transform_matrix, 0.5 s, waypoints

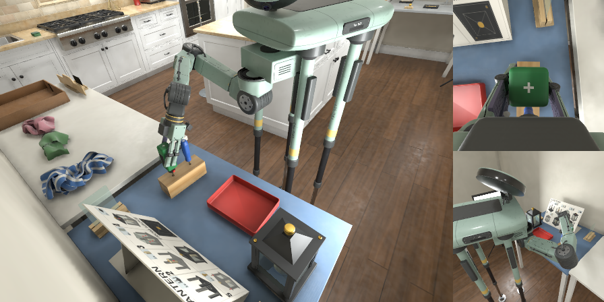R 638 28 927, 45 13 -88, 28 -96 0, 42. Base. Camera 713 711 1505, -32 -68 -66, -87 48 -7
matrix: 0.847 0.282 0.451 0.638 0.250 -0.959 0.131 0.028 0.469 0.002 -0.883 0.927; gripper: 0.042
base: 0.000 0.000 0.000

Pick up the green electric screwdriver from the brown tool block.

matrix: 0.849 0.279 0.450 0.638 0.248 -0.960 0.128 0.028 0.468 0.003 -0.884 0.962; gripper: 0.032
base: 0.001 0.000 0.000
